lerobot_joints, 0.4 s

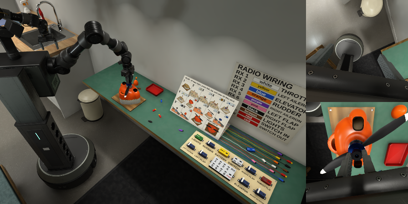R joints 18 139 -78 111 -29 28 -150, 96 -699 181, 0 0 -100, 82 -57 0, 25. L joints 143 -13 -133 90 -30 51 -159, 484 -41 289, 0 0 -100, 0 -100 0, 110. Torso joints 723. Base. Camera -1130 -758 1113, 72 -8 -69, -10 -99 0
{"right_j1.pos": 17.8, "right_j2.pos": 138.7, "right_j3.pos": -77.9, "right_j4.pos": 111.2, "right_j5.pos": -29.2, "right_j6.pos": 27.9, "right_j7.pos": -149.7, "right_grip.pos": 22, "left_j1.pos": 143.2, "left_j2.pos": -13.0, "left_j3.pos": -133.2, "left_j4.pos": 89.9, "left_j5.pos": -30.2, "left_j6.pos": 51.4, "left_j7.pos": -159.0, "left_grip.pos": 100, "t1.pos": 723.1, "forward.pos": 0.0, "left.pos": 0.0, "turn_left.pos": 0.0}

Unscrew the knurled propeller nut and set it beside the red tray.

{"right_j1.pos": 17.6, "right_j2.pos": 139.5, "right_j3.pos": -76.6, "right_j4.pos": 109.3, "right_j5.pos": -30.6, "right_j6.pos": 30.7, "right_j7.pos": -144.8, "right_grip.pos": 21, "left_j1.pos": 143.2, "left_j2.pos": -13.1, "left_j3.pos": -133.2, "left_j4.pos": 89.8, "left_j5.pos": -30.2, "left_j6.pos": 51.4, "left_j7.pos": -159.0, "left_grip.pos": 100, "t1.pos": 723.0, "forward.pos": -0.1, "left.pos": 0.0, "turn_left.pos": 0.0}
